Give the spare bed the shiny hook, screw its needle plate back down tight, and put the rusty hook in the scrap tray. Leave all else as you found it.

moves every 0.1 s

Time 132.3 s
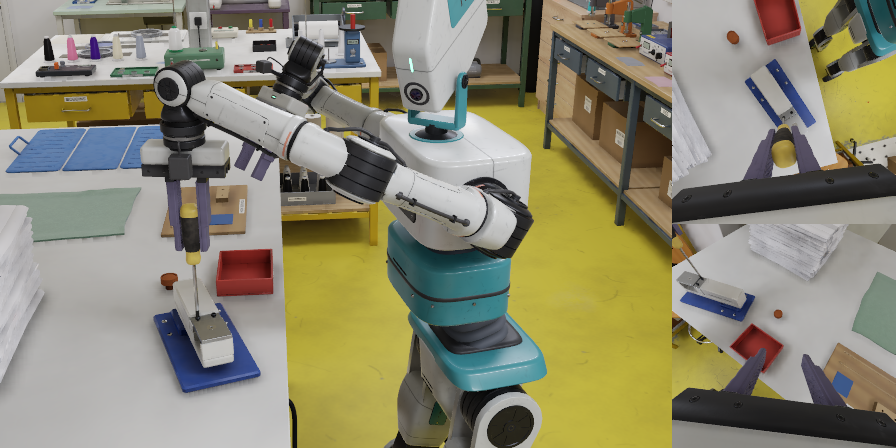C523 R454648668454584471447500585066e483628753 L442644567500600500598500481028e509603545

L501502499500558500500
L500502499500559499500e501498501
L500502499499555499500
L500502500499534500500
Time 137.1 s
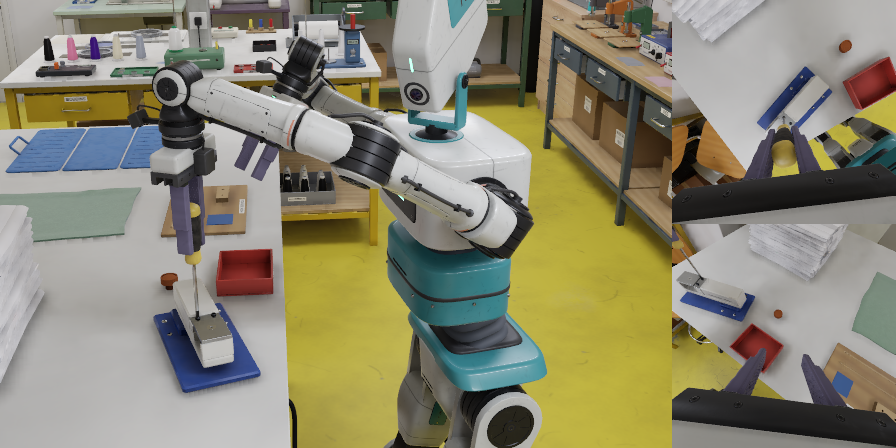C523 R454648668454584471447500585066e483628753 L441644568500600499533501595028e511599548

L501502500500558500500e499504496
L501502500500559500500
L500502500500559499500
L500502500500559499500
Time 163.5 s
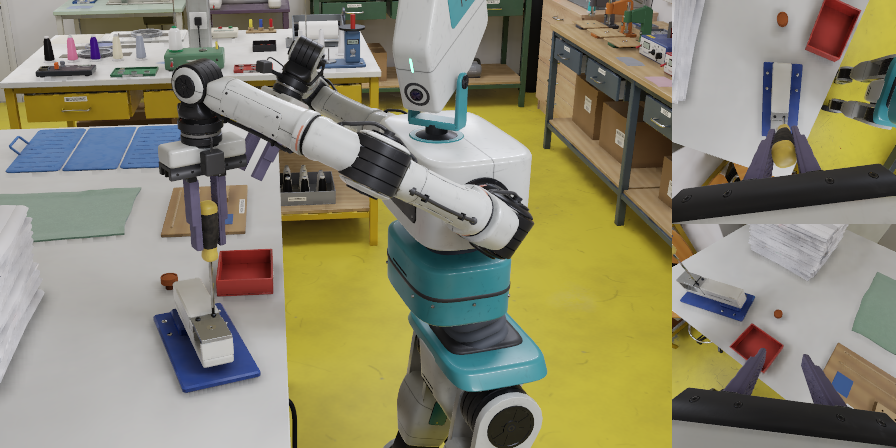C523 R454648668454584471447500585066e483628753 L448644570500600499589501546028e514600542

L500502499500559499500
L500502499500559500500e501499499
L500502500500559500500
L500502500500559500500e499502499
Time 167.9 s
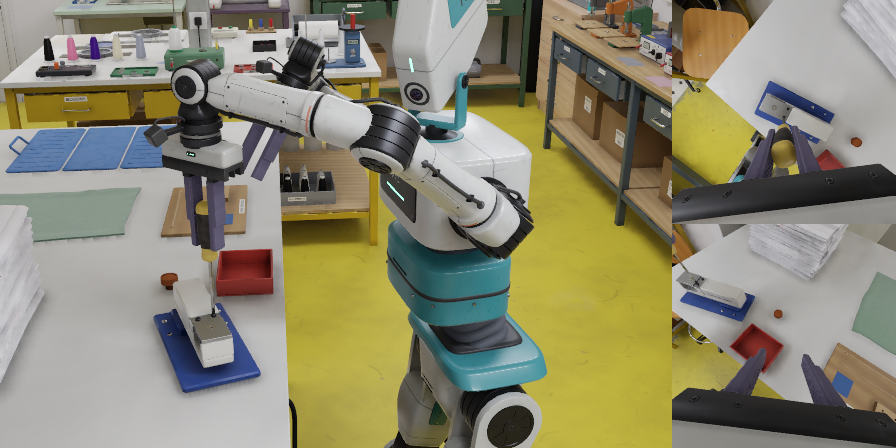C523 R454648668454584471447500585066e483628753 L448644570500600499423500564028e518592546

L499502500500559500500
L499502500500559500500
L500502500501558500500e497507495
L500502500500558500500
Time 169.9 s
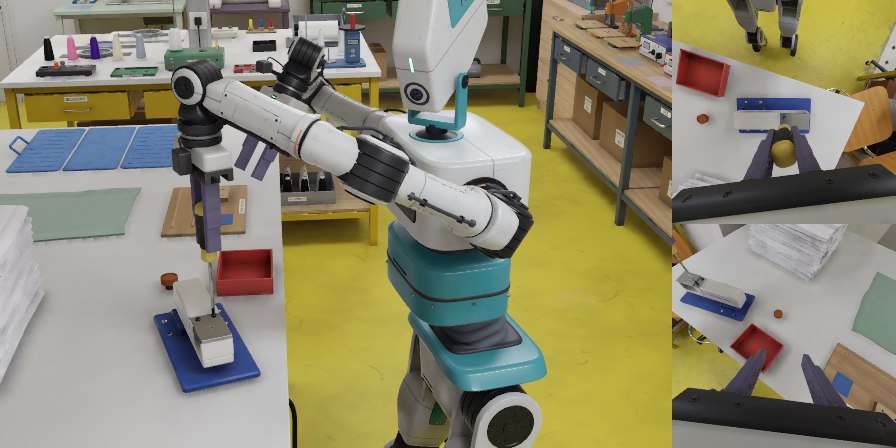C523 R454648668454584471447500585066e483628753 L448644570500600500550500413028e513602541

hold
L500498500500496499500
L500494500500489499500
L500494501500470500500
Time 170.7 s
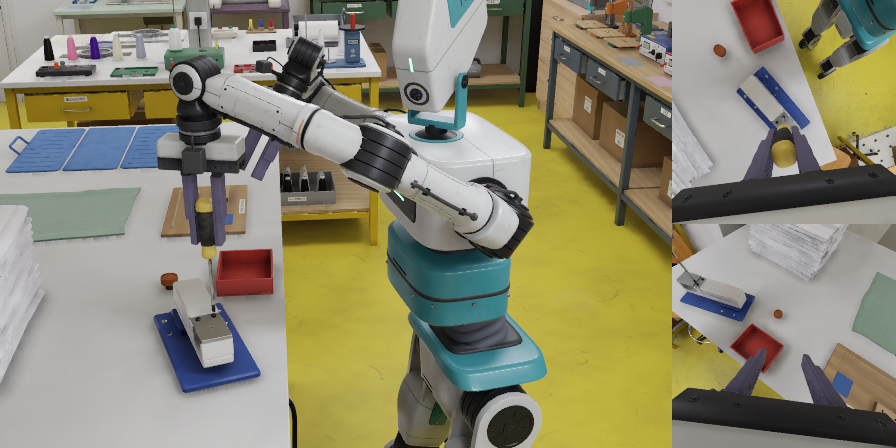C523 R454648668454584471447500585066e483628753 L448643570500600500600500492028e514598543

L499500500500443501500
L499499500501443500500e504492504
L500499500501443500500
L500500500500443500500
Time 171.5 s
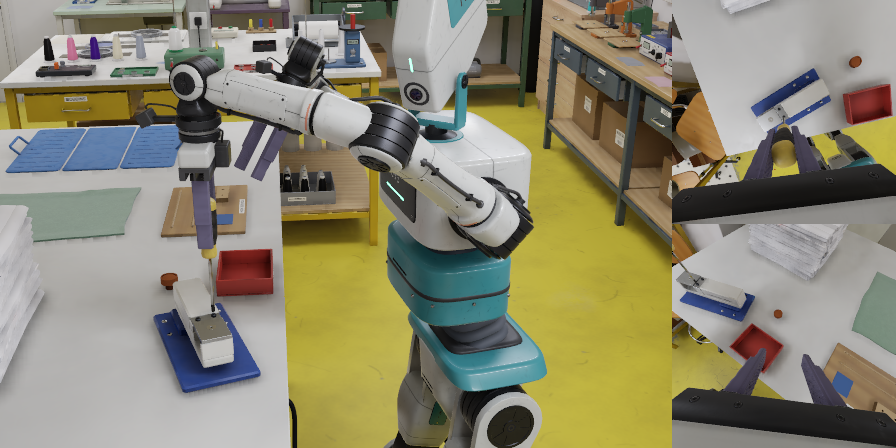C523 R454648668454584471447500585066e483628753 L448643570500600500492500600028e517592547

L500500500500443500500
L500500500500443500500e505491507
L500499499500443500500
L500499500500442500500
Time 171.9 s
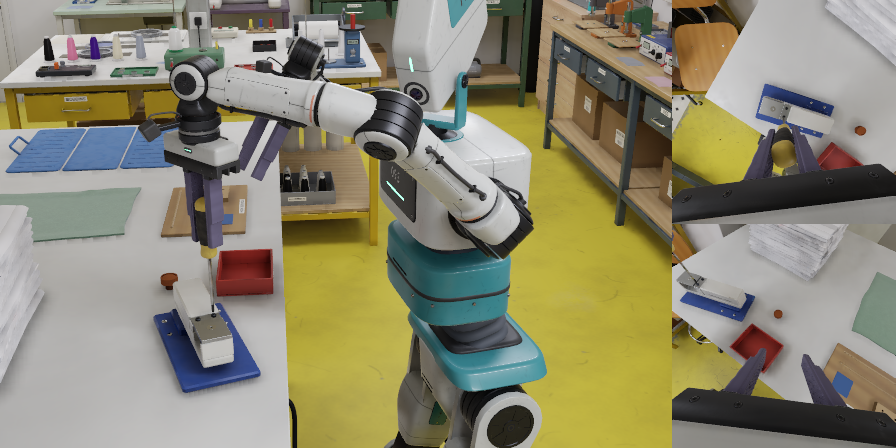C523 R454648668454584471447500585066e483628753 L448643570500600500419500559028e519588550

L500500500500442500500e502497503
L500500499500443500500
L501500499501443500500e501500500
L501499500500443500500e500502498
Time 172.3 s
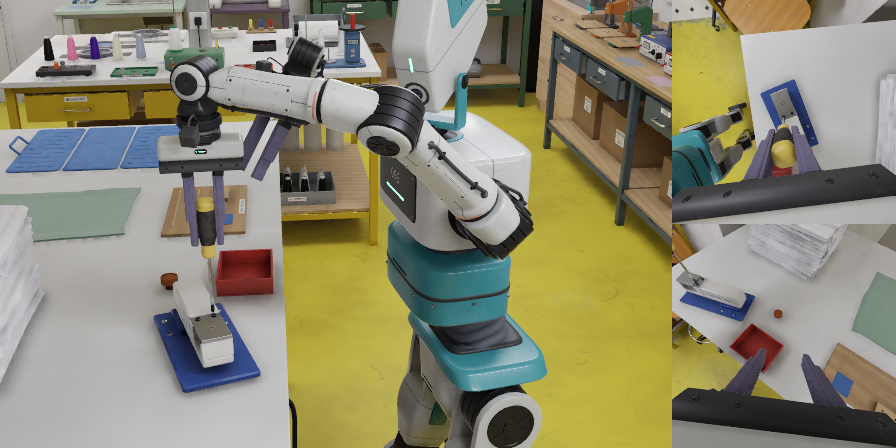C523 R454648668454584471447500585066e483628753 L448643569500600500403500476028e520587551

L501500500500446500500
L500504500500466500500
L500507501500492500500
L500506500500523499500
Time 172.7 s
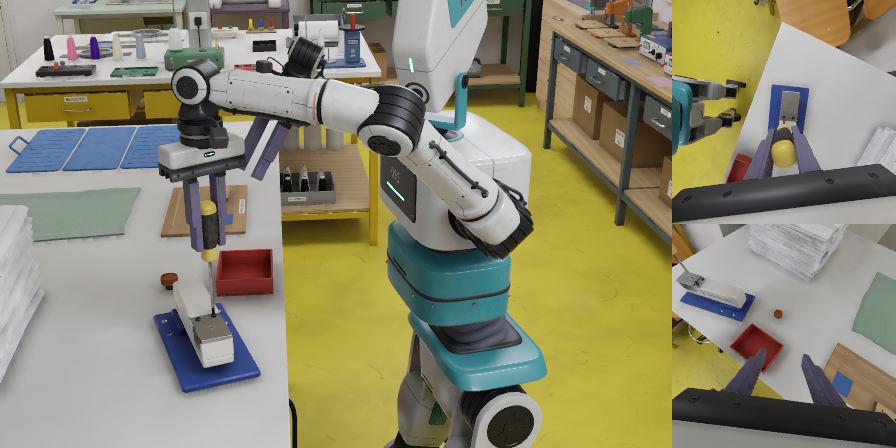C523 R454648668454584471447500585066e483628753 L448644570500600499416500445028e520587551

L499502499500546500500
L500502499500557500500
L500502500500559500500
L499502500500559500500
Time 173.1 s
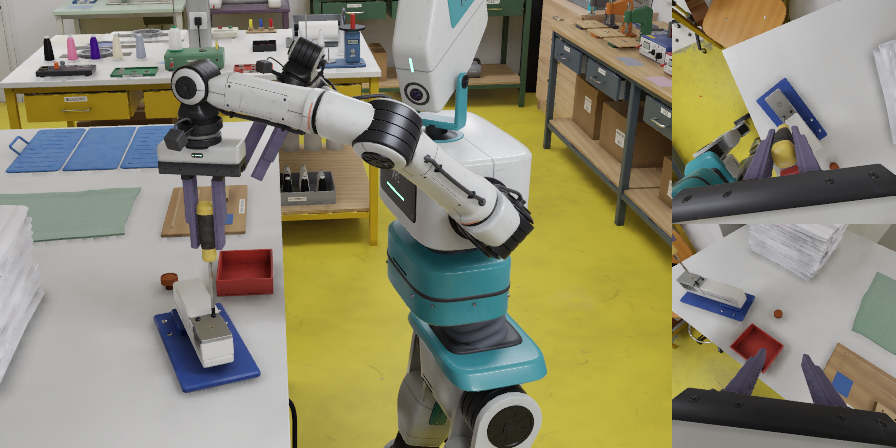C523 R454648668454584471447500585066e483628753 L448644570500600500403500525028e518590547

L499502500500559500500e497506495
L499502500500559500500
L500502500500559500500
L500502500500560500500
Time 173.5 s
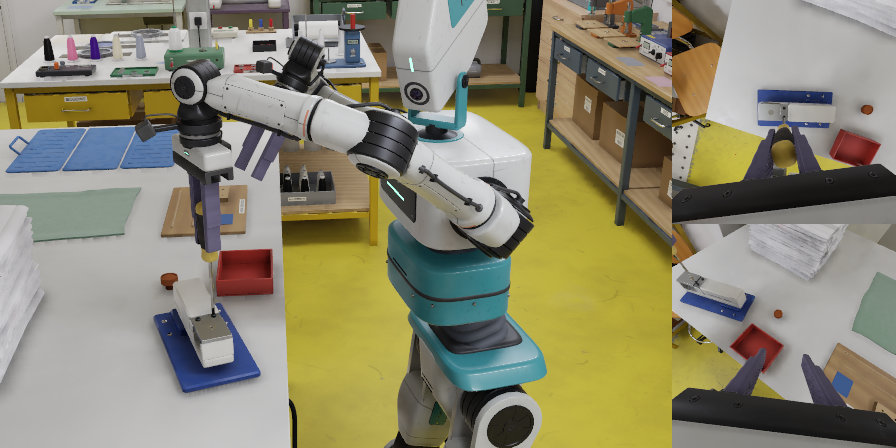C523 R454648668454584471447500585066e483628753 L448644570500600499457501590028e517593545

L500502500500560500500
L500502500500559500500e497507496
L500502500500559500500
L500502500500559500500
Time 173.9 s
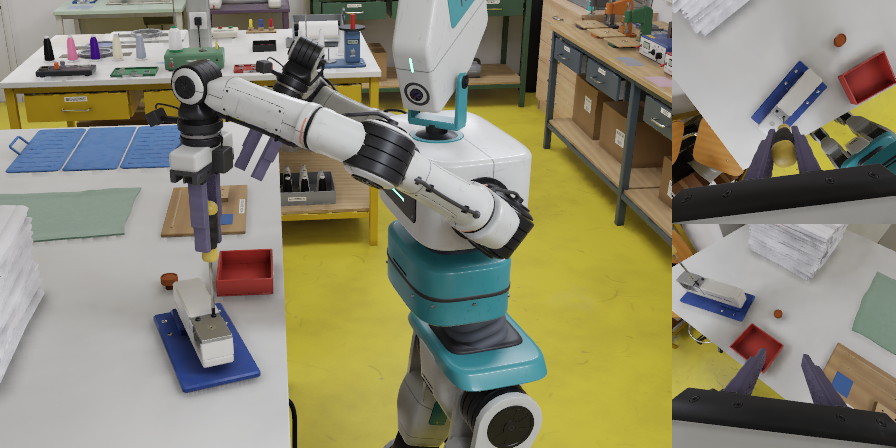C523 R454648668454584471447500585066e483628753 L448644570500600499542501591028e515597543

L499502499500559499500
L499502499501559499500
L500502500500559500500e498506496
L501502500500560500500
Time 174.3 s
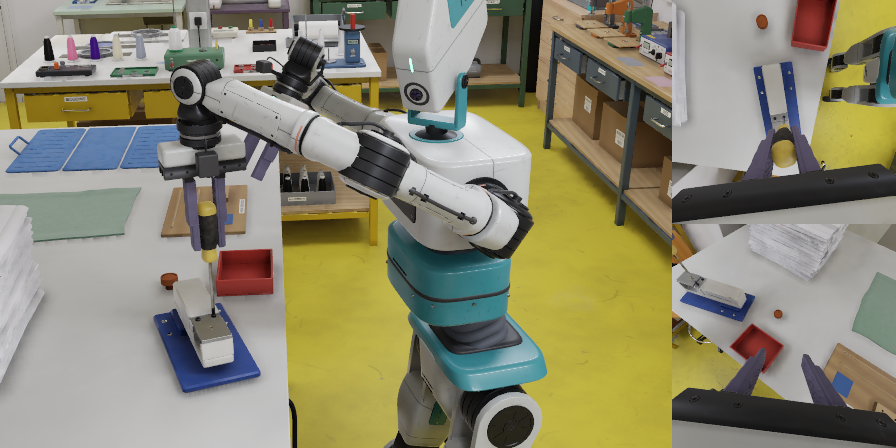C523 R454648668454584471447500585066e483628753 L448644570500600499597500525028e514600542

L500502500500560500500
L500502500500559500500e499503498
L500502500500559500500e501499499
L500502500500559500500
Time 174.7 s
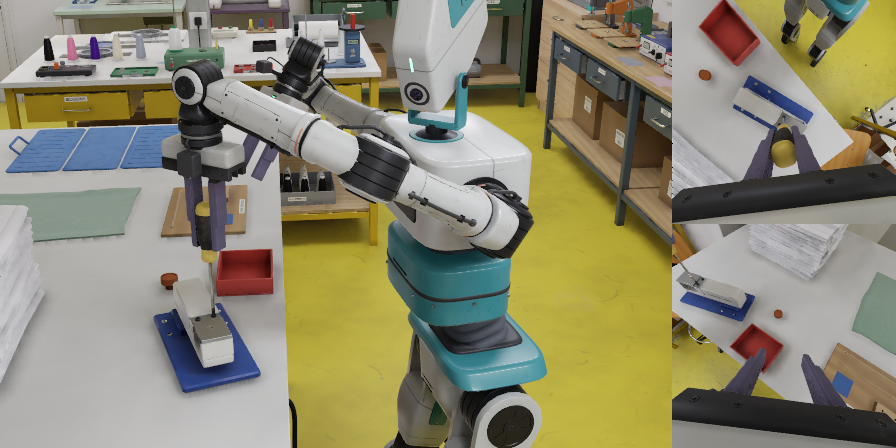C523 R454648668454584471447500585066e483628753 L448644570499600500581500441028e513601541

L500502500500555499500e499502500
L500502499500535499500
L500502500
hold
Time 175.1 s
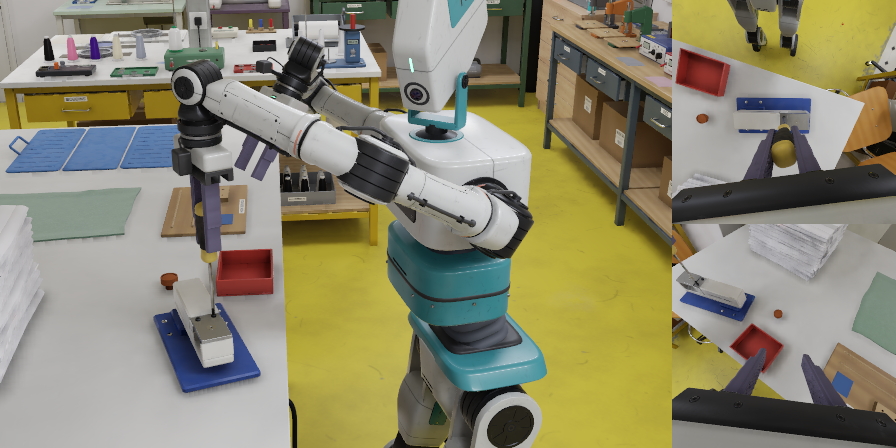C523 R454648668454584471447500585066e483628753 L448644570500600500551500414028e513602541

hold
L500498500500497500500
L500494500500489500500
L500494500500471500500
L500497501500453500500e503492504
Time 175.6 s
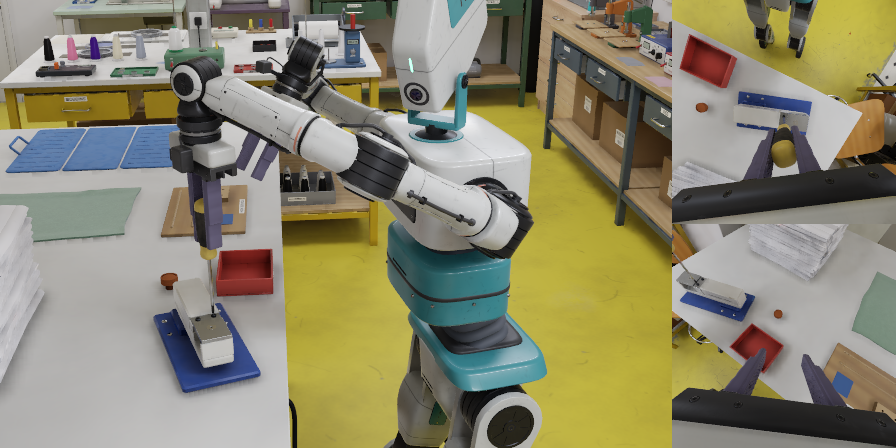C523 R454648668454584471447500585066e483628753 L448643570500600500568500427028e513601542

L500499501501444500500
L500500500501443500500
L500500499501443500500
L499499500500443500500e505491505
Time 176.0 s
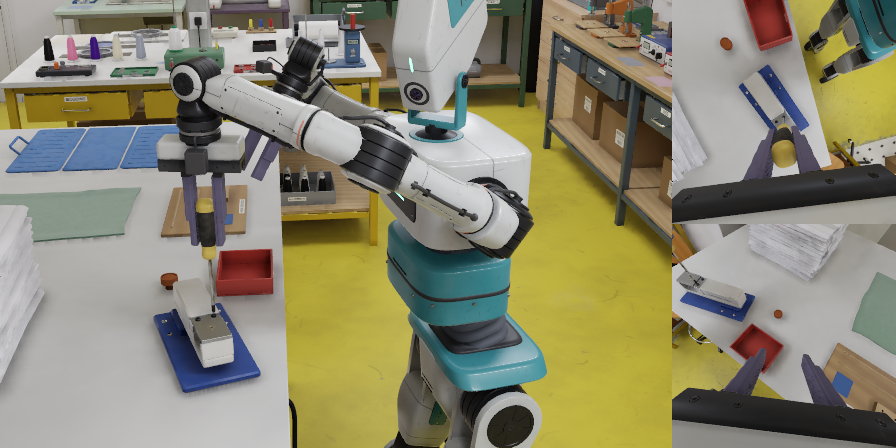C523 R454648668454584471447500585066e483628753 L448643570500600500600500502028e514598543

L499499500500443500500
L500500500500442500500
L500500500500442500500
L499500500500443500500e504491506
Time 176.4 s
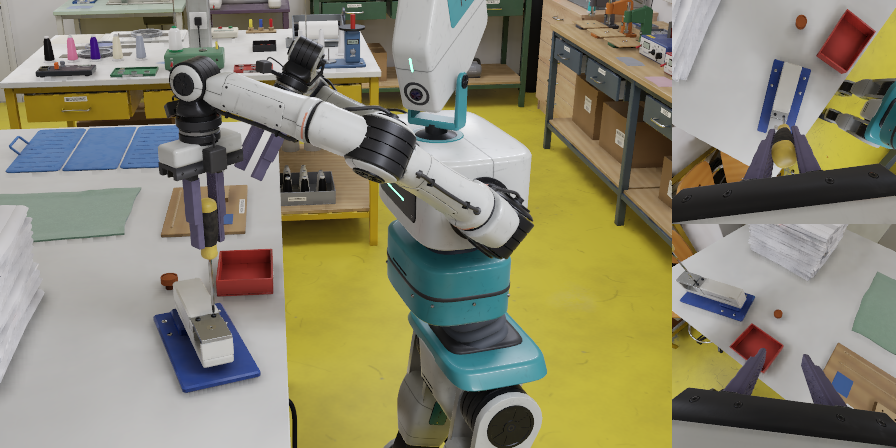C523 R454648668454584471447500585066e483628753 L448643570500600500563500578028e516595545

L499499500500443500500
L500499500500443500500
L500500500500443500500
L500500499500443500500
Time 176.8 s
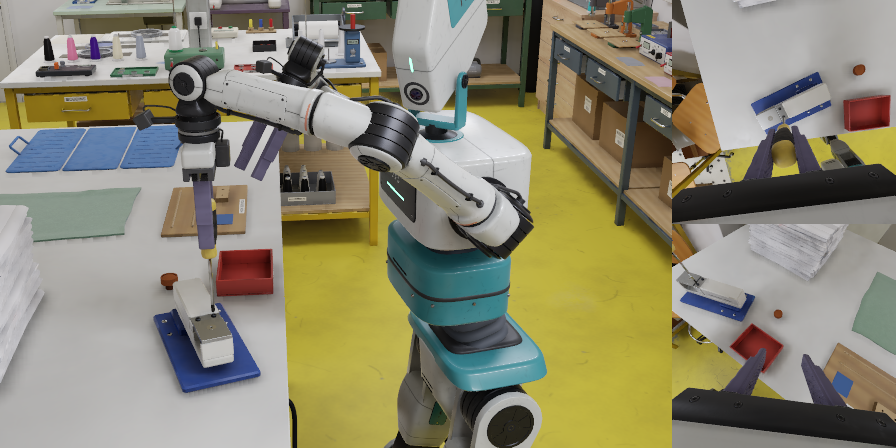C523 R454648668454584471447500585066e483628753 L448643570500600500482500598028e517591547

L500500500500442500500e506490508
L501500500500442500500
L501499500500443500500
L500499500500443500500e501497503
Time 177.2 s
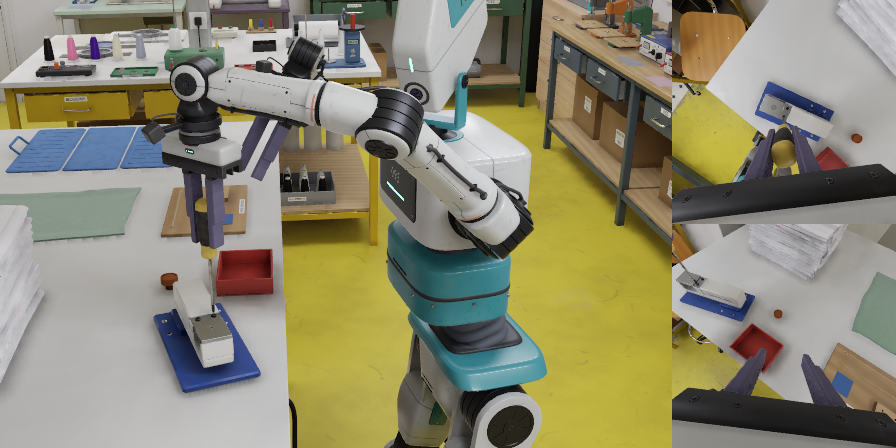C523 R454648668454584471447500585066e483628753 L448643570500600500413500550028e520587550

L500500499500443500500
L500500499500443500500e500500500
L501500500500442500500e499502498
L501501500501446500500
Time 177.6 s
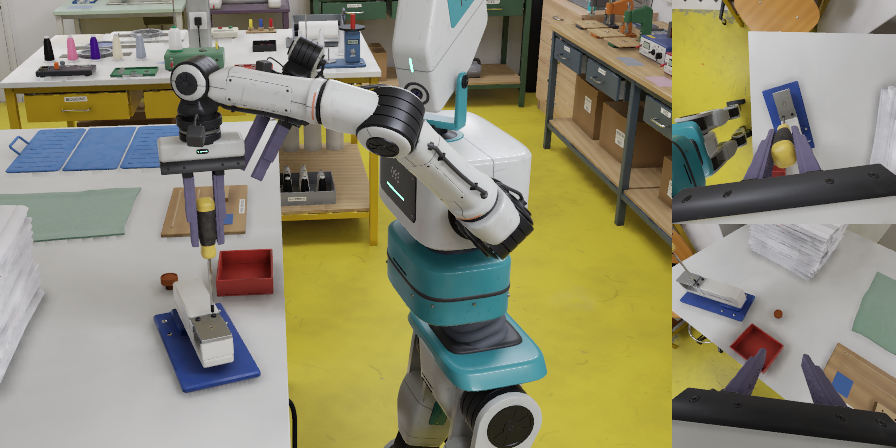C523 R454648668454584471447500585066e483628753 L448643570500600499403500477028e520587550

L500504500501467499500
L500506501500492499500
L500505500499522500500
L500502500500546500500
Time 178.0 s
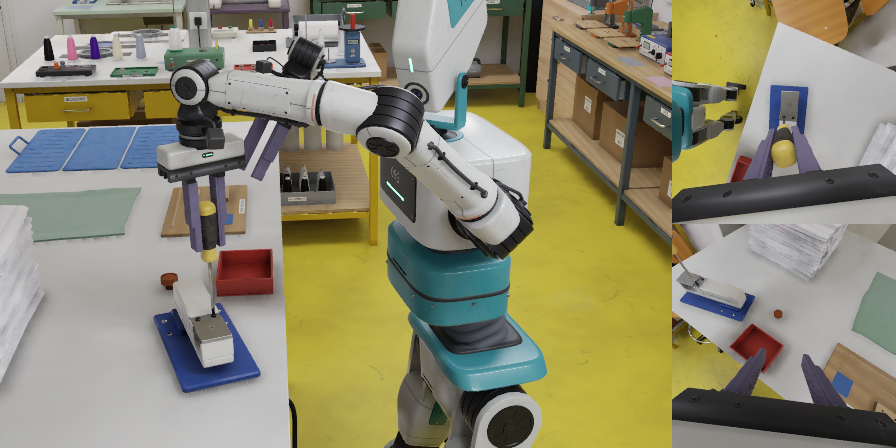C523 R454648668454584471447500585066e483628753 L448644570500600499412500452028e520587550

L500502499500557500500
L500502499500559500500
L499502499500558500500
L499502500500558500500e497506496
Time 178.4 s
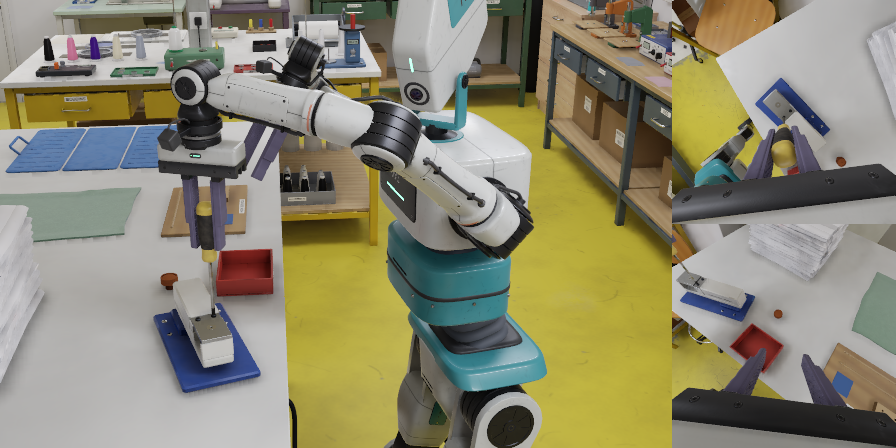C523 R454648668454584471447500585066e483628753 L448644570500600500407500535028e518592546

L499502500500559500500
L500502500500559500500
L500502500500559500500
L500502500500559500500
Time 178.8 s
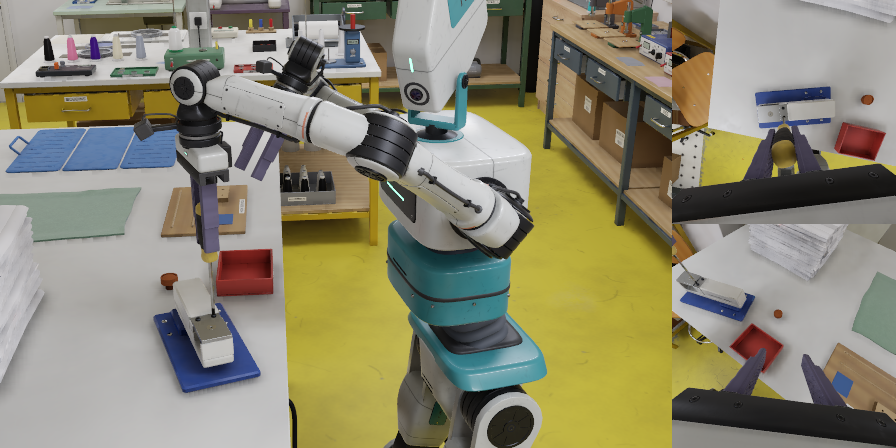C523 R454648668454584471447500585066e483628753 L448645570500600500468500595028e516595544

L500502500500559500500e497507495
L500502500500558500500
L500502500500558500500
L500502500500559500500
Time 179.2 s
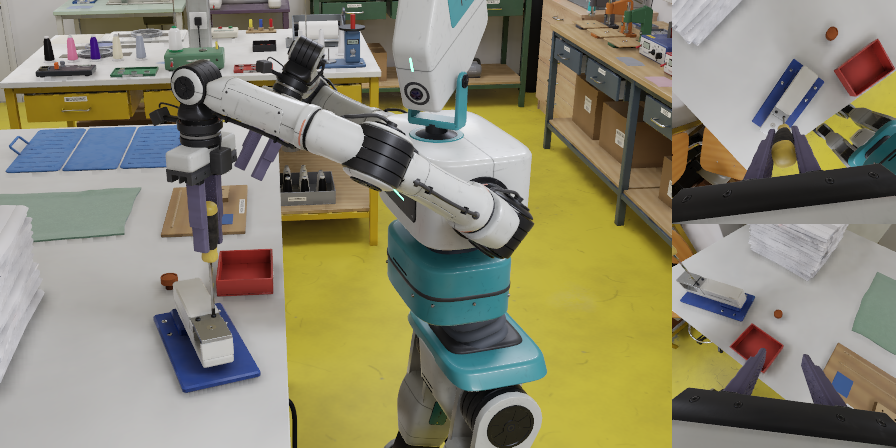C523 R454648668454584471447500585066e483628753 L448645570500600499552501585028e515598543

L500502500500559500500
L500502500500559500500e498506497
L500502500500559499500
L500502500500558499500
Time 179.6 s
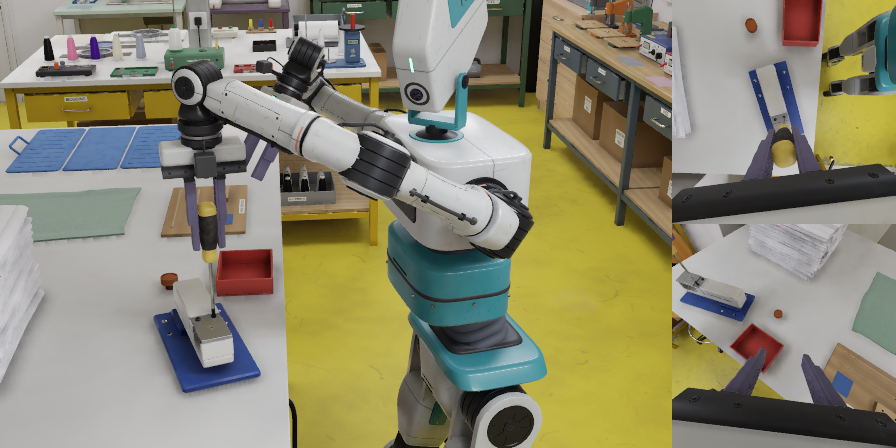C523 R454648668454584471447500585066e483628753 L448645570500600500599500514028e513601541

L500502500500558500500e499503498
L500502499500559500500e501499499
L500502500500559500500
L500502500500555499500e499502500
